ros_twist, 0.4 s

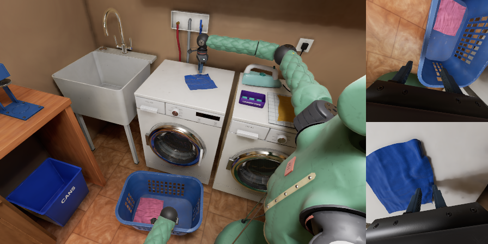R 707 -805 904, 0 0 -100, 53 -85 0, 28. L 544 61 390, 4 -19 -98, 27 -94 20, 71. Camera 365 422 1549, 26 -69 -68, -93 -38 3

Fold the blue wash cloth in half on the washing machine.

right_twist: {linear: {x: -0.074, y: 0.159, z: 0.058}, angular: {x: -0.01, y: 0.02, z: 0.04}}
right_gripper: {position: 0.029}
left_twist: {linear: {x: 0.000, y: 0.000, z: 0.000}, angular: {x: 0.00, y: 0.00, z: 0.00}}
left_gripper: {position: 0.071}
